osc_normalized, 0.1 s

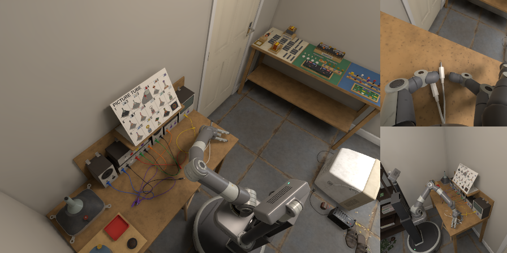R 540 -362 9, 11 -60 -79, -94 -31 11, 20, tips 0 -22 156, 30 124 157, 0 21 160, -30 125 157. Camera 116 593 1460, 33 -49 -81, -77 -63 7

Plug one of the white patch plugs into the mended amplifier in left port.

[0.000, 0.000, 0.000, 0.000, 0.000, 0.000, 0.74, 0.000, 0.011, 0.000, 0.000, 0.000, 0.000, 0.000, -0.012, 0.000, 0.000, 0.000, 0.000]
